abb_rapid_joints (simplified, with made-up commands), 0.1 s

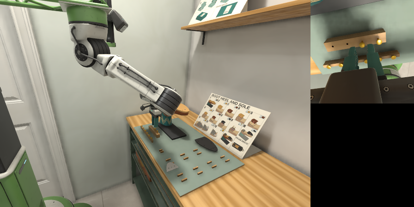R joints 47 64 -121 125 51 -83 88, 681 101 887, 0 0 -100, 0 -100 0, 21. Torso joints 556. Base. Camera 287 -680 1365, 42 84 -35, 90 -44 2
MoveAbsJ [47.5,64.0,-121.1,125.1,50.6,-82.7,87.9], v10, fine, tool0;
g_MoveTo 20.5;
Set_torso [555.9];
Set_base [0.0,0.0,0.0];

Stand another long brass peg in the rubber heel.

MoveAbsJ [47.3,62.6,-122.4,122.4,49.2,-81.1,86.8], v150, fine, tool0;
Set_base [0.1,0.0,0.0];
